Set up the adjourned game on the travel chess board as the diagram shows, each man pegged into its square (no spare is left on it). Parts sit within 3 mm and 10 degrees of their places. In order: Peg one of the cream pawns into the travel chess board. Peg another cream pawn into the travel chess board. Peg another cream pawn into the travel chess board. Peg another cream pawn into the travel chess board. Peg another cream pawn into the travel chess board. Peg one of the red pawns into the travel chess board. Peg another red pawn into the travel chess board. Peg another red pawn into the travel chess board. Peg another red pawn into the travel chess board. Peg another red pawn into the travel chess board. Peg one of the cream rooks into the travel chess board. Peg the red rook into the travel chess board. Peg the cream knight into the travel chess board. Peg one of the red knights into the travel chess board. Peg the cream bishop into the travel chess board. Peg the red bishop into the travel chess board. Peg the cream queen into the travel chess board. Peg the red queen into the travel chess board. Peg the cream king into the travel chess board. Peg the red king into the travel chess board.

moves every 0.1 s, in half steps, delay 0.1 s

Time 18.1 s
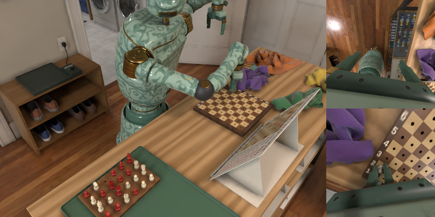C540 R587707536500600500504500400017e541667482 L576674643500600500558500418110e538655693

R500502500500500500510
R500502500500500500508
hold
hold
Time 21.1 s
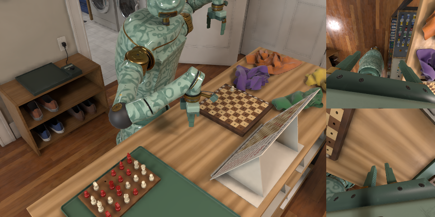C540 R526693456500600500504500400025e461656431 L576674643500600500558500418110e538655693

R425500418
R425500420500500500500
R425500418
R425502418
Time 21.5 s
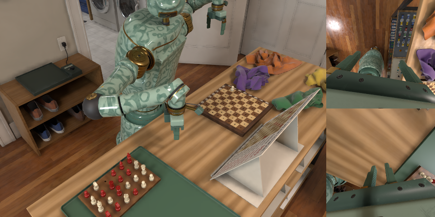C540 R511692438500600500504500400025e439648437 L576674643500600500558500418110e538655693

R425502420
R425502422
R423502422
R423504422
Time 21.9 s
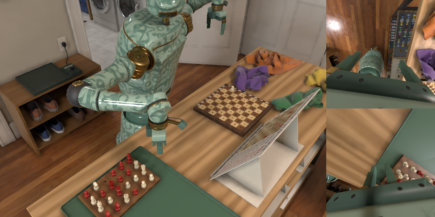C540 R495693421500600500504500400025e426641444 L576674643500600500558500418110e538655693

R428506427e482500514
R436506434e489504509
R450504449e493504505
R464502465
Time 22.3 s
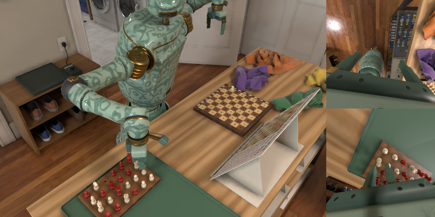C540 R479694404500600500504500400025e421640448 L576674643500600500558500418110e538655693

R482500482
hold
R500500500
hold
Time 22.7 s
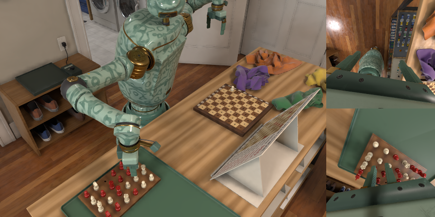C540 R474695400500600500504500400025e421640449 L576674643500600500558500418110e538655693

hold
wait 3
R500520502
R501538504
R501546504
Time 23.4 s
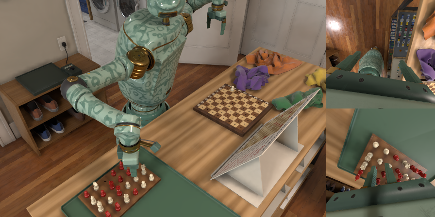C540 R474696400500600500504500400025e421640449 L576674643500600500558500418110e538655693

R500544502
R500534500
R500524500
R500514502
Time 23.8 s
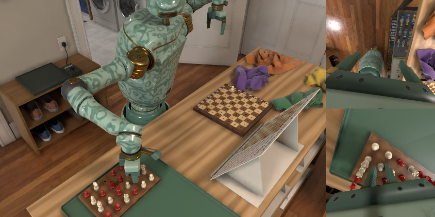C540 R475705400500600500504500400025e421641448 L576674643500600500558500418110e538655693

R500506502
hold
hold
R500500500500500500476
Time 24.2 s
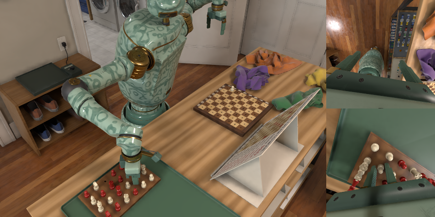C540 R475708400500600500504500400025e421641448 L576674643500600500558500418110e538655693

hold
hold
hold
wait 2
R498486500
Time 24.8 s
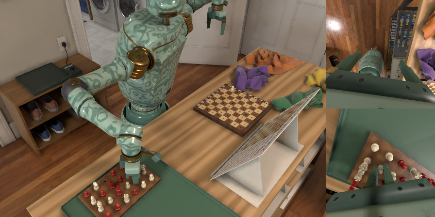C540 R475708400500600500504500400016e422641448 L576674643500600500558500418110e538655693

R498470500
R500442500e498498502
R504422502e498496502
R520436521
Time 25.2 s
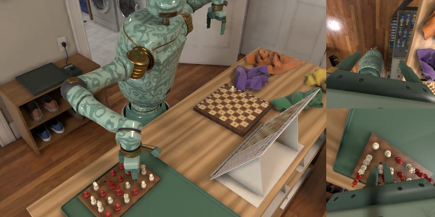C540 R475699400500600499504499400016e421641448 L576674643500600500558500418110e538655693

R537464543
R557484561
R567490575
R571494579
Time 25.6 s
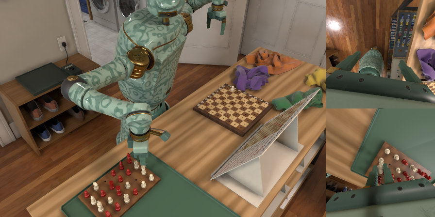C540 R484691410500600499504499400016e422639448 L576674643500600500558500418110e538655693

R571496579e531516476
R573498580
R573498580
R573500580
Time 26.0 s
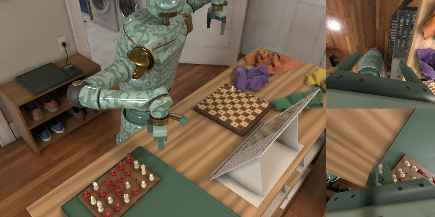C540 R499691427500600499504499400016e428641443 L576674643500600500558500418110e538655693

R573500580
R571500577
R573502580
R573502580
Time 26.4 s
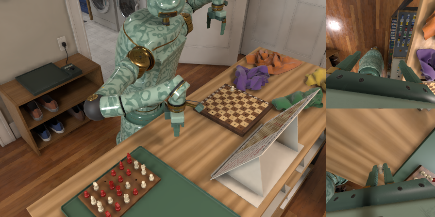C540 R515691445500600500504500400016e442650435 L576674643500600500558500418110e538655693

R573502580
R571502577
R571502577
R571504579e608494503
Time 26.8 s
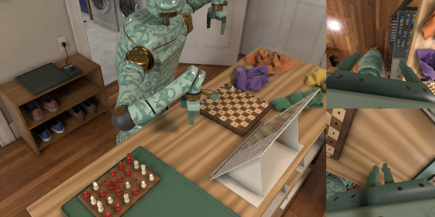C540 R530692462500600500504500400016e466660431 L576674643500600500558500418110e538655693

R571506579
R571506577
R571506577
R571506577
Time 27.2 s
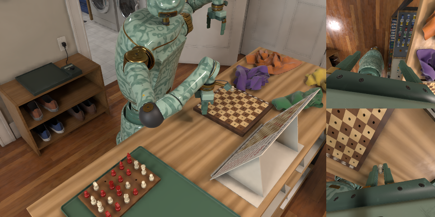C540 R546693479499600500504500400016e490659434 L576674643500600500558500418110e538655693

R573508578e599508545
R573510580e596512552
R573510580e589510559
R573510578e583508565
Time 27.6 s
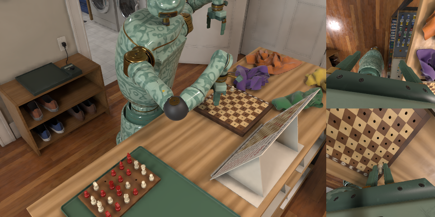C540 R563695499499600500504500400016e517659447 L576674643500600500558500418110e538655693

R571510577e576510568
R568512573e566512569
R562510566e556512567
R548508552e541512556
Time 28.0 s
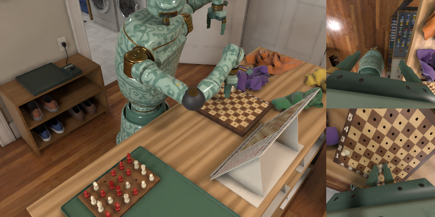C540 R576697513499600500504500400016e529660459 L576674643500600500558500418110e538655693

R534506536e527510540
R520504517
hold
hold
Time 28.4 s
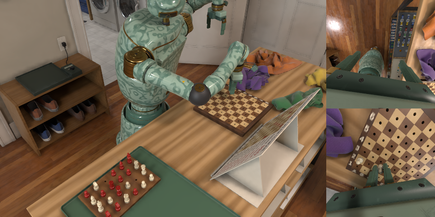C540 R582698520500600500504500400016e536662468 L576674643500600500558500418110e538655693

hold
hold
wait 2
R500516500
R502530500
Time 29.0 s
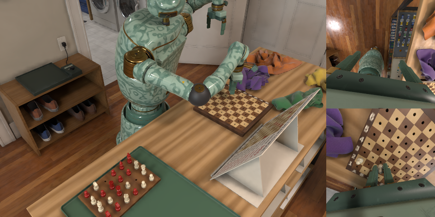C540 R582699520500600500504500400016e535663468 L576674643500600500558500418110e538655693

R502530500
R500520500
R498518502
R498518500
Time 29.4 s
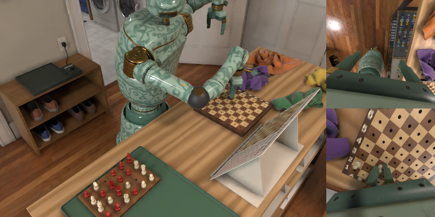C540 R583704520500600500504500400016e535667469 L576674643500600500558500418110e538655693

R500514500
hold
hold
R500500500500500500510
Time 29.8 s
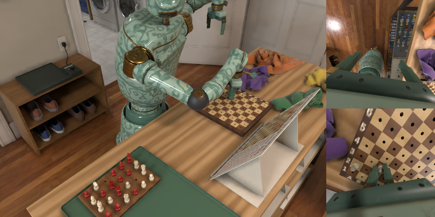C540 R583707520500600500504500400016e534669469 L576674643500600500558500418110e538655693

R500500500498500500508
hold
hold
hold
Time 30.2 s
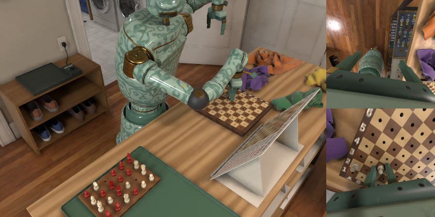C540 R583707520500600500504500400026e535668469 L576674643500600500558500418110e538655693

R498500500
hold
hold
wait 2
R500482500
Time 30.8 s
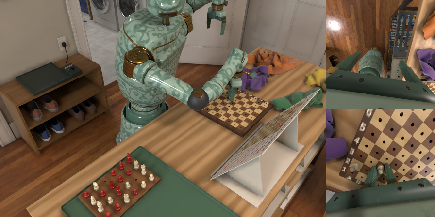C540 R583707520500600500504500400024e534668469 L576674643500600500558500418110e538655693

R500466500e504480499
R498462500
R494470497
R481476477
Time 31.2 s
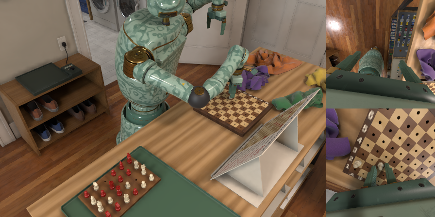C540 R582701520500600500504500400024e535663468 L576674643500600500558500418110e538655693

R463478455
R446482435e450490435
R435486421e435496425
R430490415e424496426
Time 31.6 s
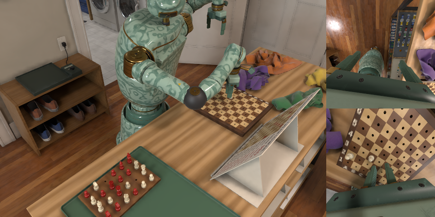C540 R576697511501600500504500400024e529661459 L576674643500600500558500418110e538655693

R430490415e418494431
R430490415e413494437
R428492416e408496442
R430494415e403498450
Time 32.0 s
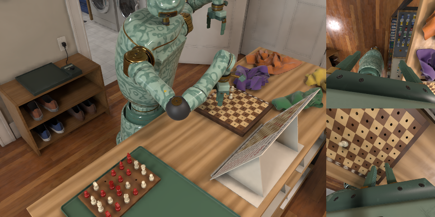C540 R561695493501600500504500400024e512660444 L576674643500600500558500418110e538655693

R430494415e400496459
R430494415e394496465
R430494417500500502500e393496473
R430496415e394496481
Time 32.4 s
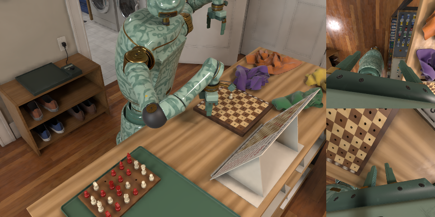C540 R547693474501600500504500400024e490660434 L576674643500600500558500418110e538655693

R430496415e395494489
R430498415500500502500e396492497
R430498415
R430500415
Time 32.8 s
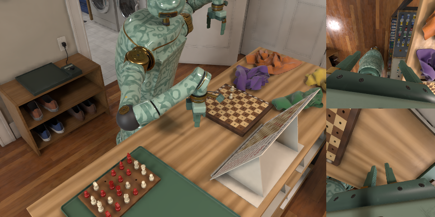C540 R532693456501600500504500400024e467659431 L576674643500600500558500418110e538655693

R432500415
R432500415
R430500417
R432502417500502500500
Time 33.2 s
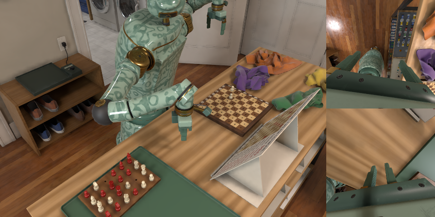C540 R518693437500600500504500400024e447653434 L576674643500600500558500418110e538655693

R432502417
R432504417
R432504417
R435504421
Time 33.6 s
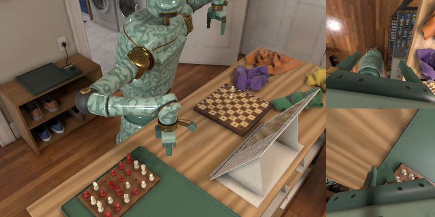C540 R503693419500600501503501400024e434645439 L576674643500600500558500418110e538655693

R442504428
R455504444
R467502460
R482502480
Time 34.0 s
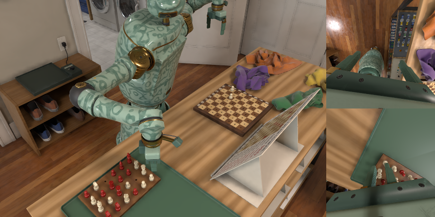C540 R490694402500600500503500400024e430642442 L576674643500600500558500418110e538655693

hold
hold
hold
hold
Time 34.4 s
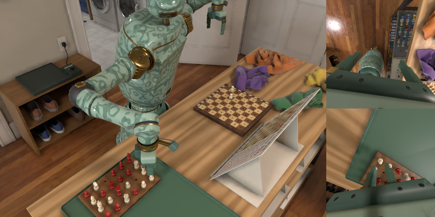C540 R489695401500600500504500400024e430642442 L576674643500600500558500418110e538655693

hold
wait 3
R500518502
R500538502
R500548502
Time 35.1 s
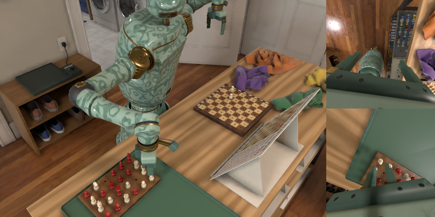C540 R489696401500600500503500400024e430642442 L576674643500600500558500418110e538655693

R500544502
R500534502
R500524500
R500514500
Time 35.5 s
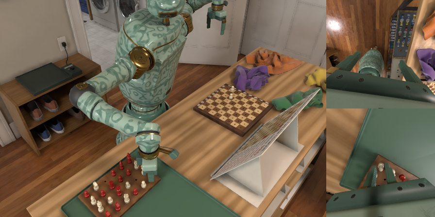C540 R489705401500600500504500400024e430642442 L576674643500600500558500418110e538655693

R498506500
hold
hold
R500500500500500500476
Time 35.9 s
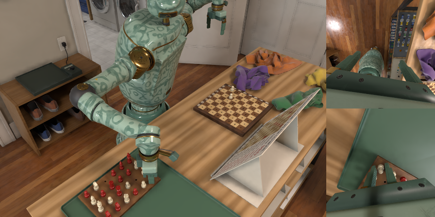C540 R489708401500600500504500400024e430643442 L576674643500600500558500418110e538655693

hold
hold
hold
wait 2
R500486500
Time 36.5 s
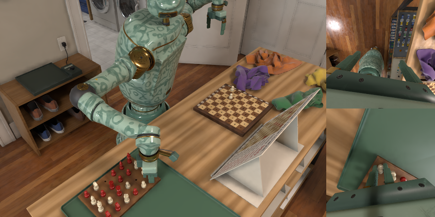C540 R489708401500600500504500400017e430643442 L576674643500600500558500418110e538655693

R500470500
R500448502e496502501
R501436504
R520448521
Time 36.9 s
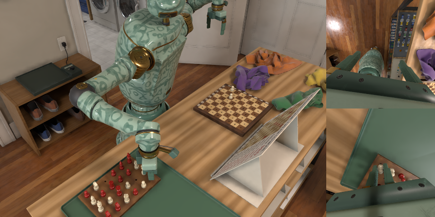C540 R489702401500600500504500400017e430643442 L576674643500600500558500418110e538655693

R539472541
R559488560
R568496571
R571498575
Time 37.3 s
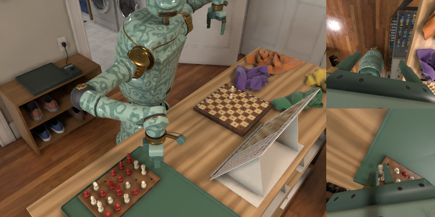C540 R497694409500600500503500400017e432643441 L576674643500600500558500418110e538655693

R573498576
R573500576
R574500574
R573500576
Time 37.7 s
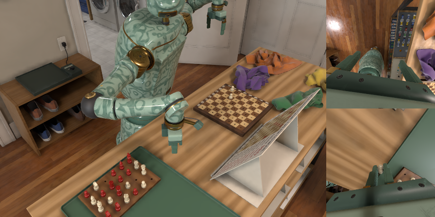C540 R514694427500600500503500400017e445652435 L576674643500600500558500418110e538655693

R573502576
R573504576
R574504574
R573504576
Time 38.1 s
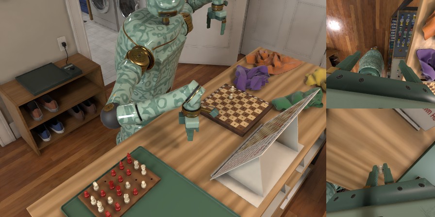C540 R530695444500600500503500400017e464660432 L576674643500600500558500418110e538655693

R571504575
R571506575
R574508574
R574508574
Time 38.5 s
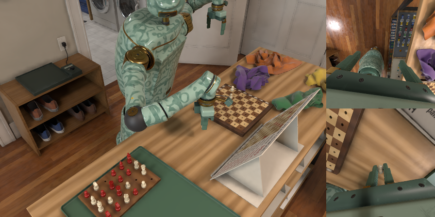C540 R544696458499600500503500400017e480662432 L576674643500600500558500418110e538654693

R574510574500498498500e596512526
R572510573e595514534
R571512575e592512542
R573510576e587510547
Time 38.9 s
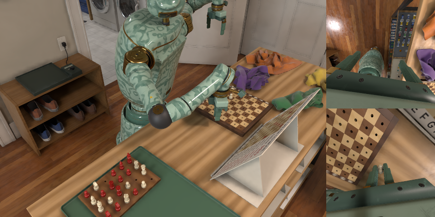C540 R559698474499600500504500400017e501664438 L576674643500600500558500418110e538655693

R572512573e582512552
R568514569e574512555
R563514562500500498500e564512554
R550510551e549512546
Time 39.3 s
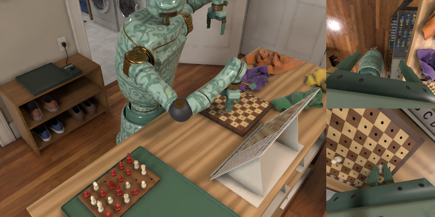C540 R576701492499600500504500400017e522666453 L576674643500600500558500418110e538655693

R534508534
R518504516
hold
hold
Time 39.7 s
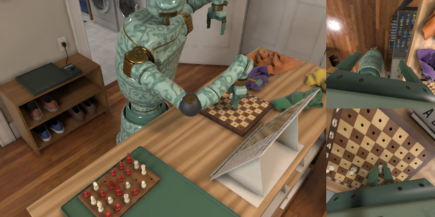C540 R583703499500600500504500400017e527667458 L576674643500600500558500418110e538655693

hold
hold
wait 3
R500506500
R502514500
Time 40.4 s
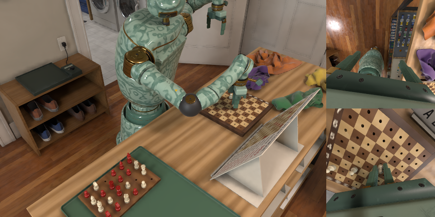C540 R583703499500600500504500400017e526667458 L576674643500600500558500418110e538655693

R502520500
R500518500
R500514500
hold
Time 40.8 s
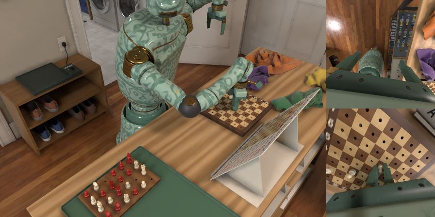C540 R583707498500600500504500400017e526669458 L576674643500600500558500418110e538655693

hold
R498502500500500500510
R498502500500500500508
hold
